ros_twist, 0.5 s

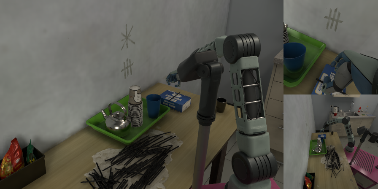R 857 129 140, -25 26 -93, 72 69 0, 19, tips 14 17 91, 14 59 92, 5 37 63, -8 34 56, -18 32 50. Camera -521 488 852, 87 -12 -48, -13 -99 0

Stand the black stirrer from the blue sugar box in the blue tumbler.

twist: {linear: {x: 0.082, y: -0.127, z: -0.081}, angular: {x: 0.36, y: 0.33, z: 0.04}}
gripper: {position: 0.014}
thumb: {thumb_x: -0.001, thumb_y: 0.002, thumb_z: -0.002}
index: {index_x: 0.000, index_y: -0.004, index_z: -0.002}
middle: {middle_x: 0.000, middle_y: 0.000, middle_z: 0.000}
ring: {ring_x: 0.000, ring_y: 0.000, ring_z: 0.000}
little: {little_x: 0.000, little_y: 0.000, little_z: 0.000}
